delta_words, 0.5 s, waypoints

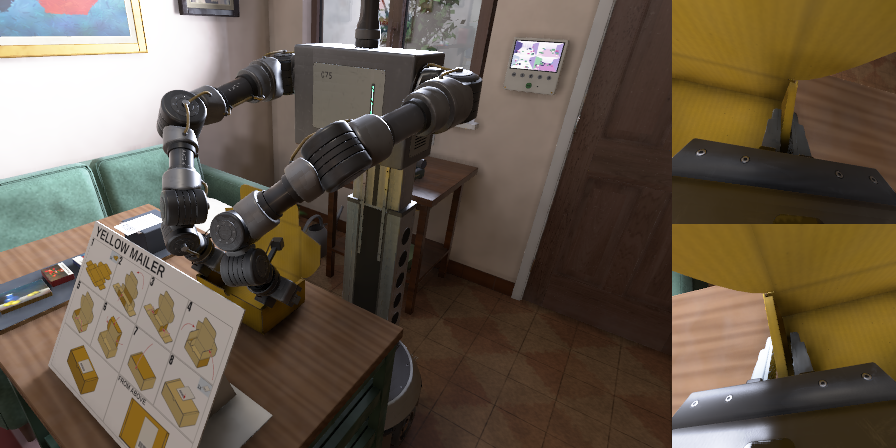R -255 604 874, 35 81 48, 81 -2 -58, 19. L -80 591 760, 38 75 54, 82 0 -57, 9. Base. Camera 629, 2 46 89, 100 -4 0

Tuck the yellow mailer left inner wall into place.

R right 3 up 13 away 7 tipaway 6 ccw 1 tipright 3 L left 1 down 2 tipaway 0 close 1
